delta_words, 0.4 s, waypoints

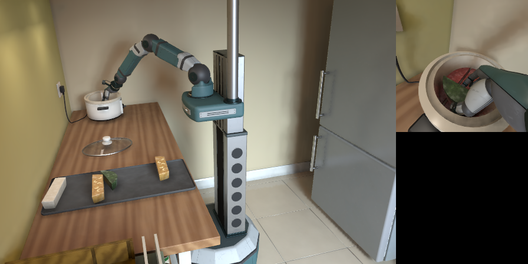R -643 602 2014, -43 88 -19, -41 0 91, 25, tips 15 20 124, 15 74 125, 6 45 62. Base. Camera 711, -1 38 92, 100 4 0

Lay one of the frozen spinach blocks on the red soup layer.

R down 3 away 1 tipaway 0 close 14t500501500i500499500m500500500 B500500500
